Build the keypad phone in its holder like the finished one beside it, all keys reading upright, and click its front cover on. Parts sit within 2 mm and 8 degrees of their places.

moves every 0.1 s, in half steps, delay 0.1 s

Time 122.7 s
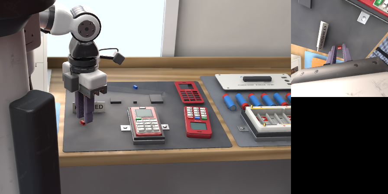C527 R472636478501600499566499424020e391557443

hold
R500500500
hold
R500500500503500501490
hold
R500500500500500500500
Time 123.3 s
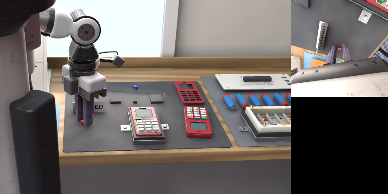C527 R472637478500600500566500425020e391557443

hold
hold
hold
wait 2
R502472499
R507444501500496500500
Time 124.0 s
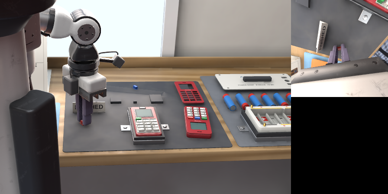C527 R472636478500600500566500425012e391556443

R535436500500476500500
R567448499500454500500
R597468498500434500500
R614486497500420500500
R623504497500414500500
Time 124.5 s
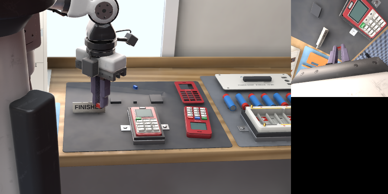C527 R487624478500600500588500453012e405548452

R618514497500416500500
R597524498500432500500
R568528497502450499500
R537526499502474499500
R511518500
